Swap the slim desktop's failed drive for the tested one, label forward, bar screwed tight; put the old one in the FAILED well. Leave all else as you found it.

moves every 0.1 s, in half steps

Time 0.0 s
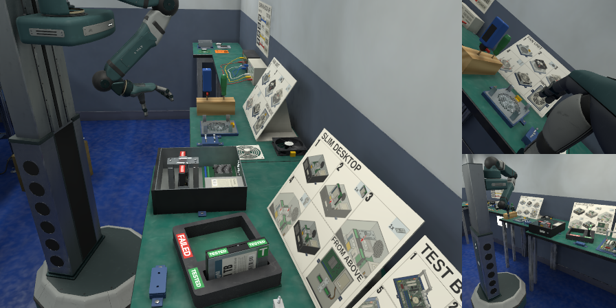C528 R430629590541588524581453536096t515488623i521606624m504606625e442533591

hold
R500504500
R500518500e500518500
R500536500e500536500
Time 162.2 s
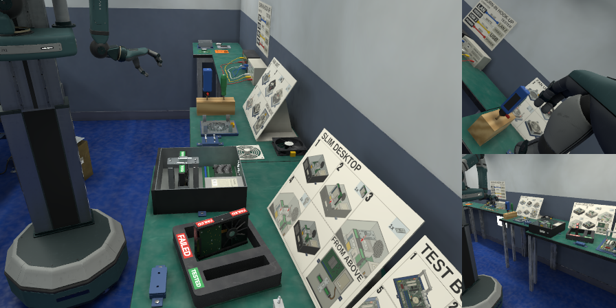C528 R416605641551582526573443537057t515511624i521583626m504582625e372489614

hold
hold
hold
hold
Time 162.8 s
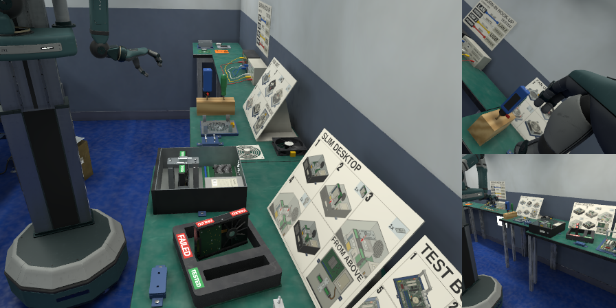C528 R416605641551582526573443537057t515511624i521583626m504582625e372489614

done
